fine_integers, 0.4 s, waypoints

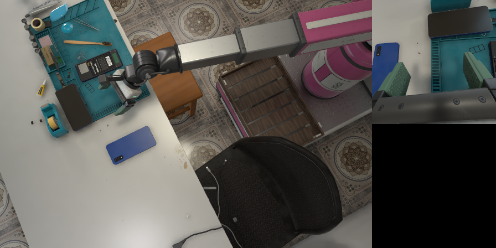R 924 -193 844, 78 6 -62, 10 -100 2, 94. Camera 837 172 1866, -9 -17 -98, -89 45 0
92374,-19287,84408,-28025,-1503,-13599,9400

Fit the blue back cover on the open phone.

93148,-5087,81395,-27551,-3282,-12725,9400
